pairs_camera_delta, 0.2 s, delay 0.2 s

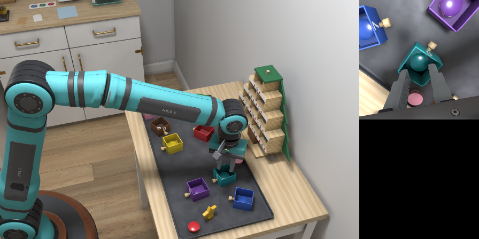R 152 156 1269, 0 74 68, -96 -19 21, 30. Camera 1050, -1 -73 -68

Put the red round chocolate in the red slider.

position x=-47 y=+33 z=-81 rotation rx=+0.0 ry=-5.3 rz=-4.9 grip=+14
